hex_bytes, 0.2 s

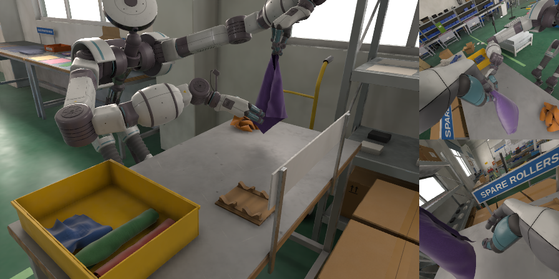R 188 417 1138, 72 51 47, 54 1 -84, 28, tips 22 33 153, 30 82 154, 6 82 155. L 270 181 1231, -10 98 15, 80 0 59, 0, tips 19 -50 153, 29 -64 155, 6 -57 152. Base. Camera 1465, 0 42 91, 100 -1 0

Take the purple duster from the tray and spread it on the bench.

81A7F386A7D780F817C33800800800800800800800800800800800800800800800FFF800800800800800800800800800800800800
